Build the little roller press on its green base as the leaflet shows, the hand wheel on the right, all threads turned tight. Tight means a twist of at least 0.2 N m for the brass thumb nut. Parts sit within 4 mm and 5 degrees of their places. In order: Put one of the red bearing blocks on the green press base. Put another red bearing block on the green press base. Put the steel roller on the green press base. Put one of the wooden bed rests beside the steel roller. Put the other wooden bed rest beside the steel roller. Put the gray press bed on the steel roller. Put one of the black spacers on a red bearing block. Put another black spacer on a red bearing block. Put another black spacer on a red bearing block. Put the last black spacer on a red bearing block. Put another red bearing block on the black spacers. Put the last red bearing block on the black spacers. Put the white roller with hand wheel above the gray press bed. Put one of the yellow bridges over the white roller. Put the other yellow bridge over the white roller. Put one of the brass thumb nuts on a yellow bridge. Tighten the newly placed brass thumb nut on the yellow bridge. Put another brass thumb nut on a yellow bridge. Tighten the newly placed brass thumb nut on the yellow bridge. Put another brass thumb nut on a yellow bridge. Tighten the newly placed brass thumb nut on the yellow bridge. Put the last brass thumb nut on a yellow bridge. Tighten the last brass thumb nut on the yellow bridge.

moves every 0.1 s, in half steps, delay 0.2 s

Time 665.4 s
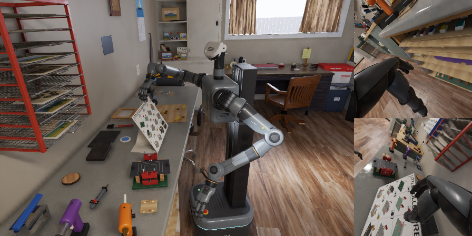C523 R448623629500600496444497417051t516513623i527580625m506581625r484580621e524604711 L528733475500600500563500577096t517513622i529394623m506393625r482393621e623642503

R479502626503524499500
R481506627503522499500
R481512627502522497500
R481516627502524497500
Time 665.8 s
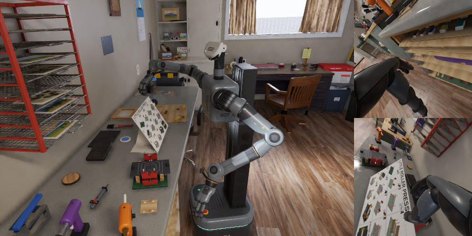C523 R444622657500600496430497429051t516513623i527580625m506581625r484580621e538601715 L528733475500600500563500577096t517513622i529394623m506393625r482393621e623642503

R481520627503524499500
R484524626503524499500
R485530624503524499500
R486536623503524499500e515508502
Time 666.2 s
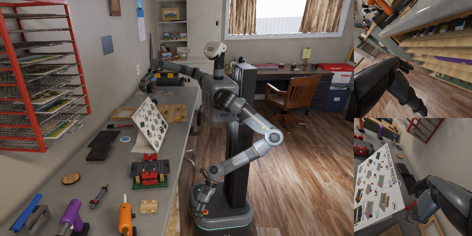C523 R441626684500600496419498442051t516513623i527580625m506581625r484580621e543607716 L528733475500600500563500577096t517513622i529394623m506393625r482393621e623642503

R487540621503524499500e509508501
R490542620504524500500e504508500
R491550619504524500500
R492556617503524499500
